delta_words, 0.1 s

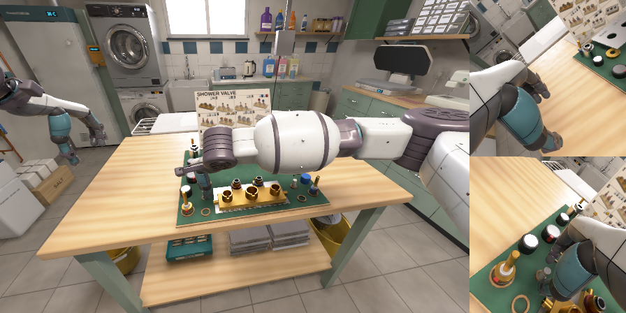R -107 429 446, -1 100 -1, -43 0 90, 19, tips 21 31 153, 23 86 155, 8 55 93. L -412 246 419, 0 100 1, 0 1 -100, 75, tips 21 -11 154, 30 -105 155, 6 -106 154. Base. Head -10 33. Camera 482, 0 55 84, 100 0 0

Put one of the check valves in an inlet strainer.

R down 1 tipaway 0 close 1t500501500i500500500m500500500 L right 0 open 1t500500500i500500500m500500500 B500500500 E500501
